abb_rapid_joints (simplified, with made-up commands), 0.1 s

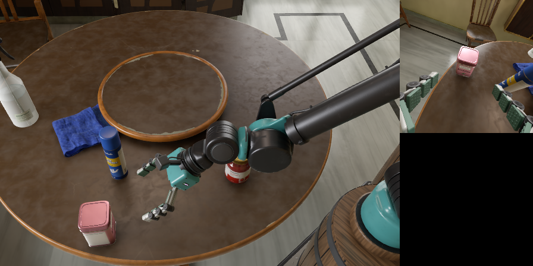R joints 43 15 135 15 43 -22, 741 -472 161, 66 -36 -66, -47 -88 2, 116. Camera 923 -50 913, -43 -49 -76, -77 64 2
MoveAbsJ [42.9,15.1,134.8,15.4,43.3,-22.3], v10, fine, tool0;
g_MoveTo 116.0;

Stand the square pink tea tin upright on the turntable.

MoveAbsJ [41.6,20.6,139.3,14.7,38.4,-19.1], v300, fine, tool0;
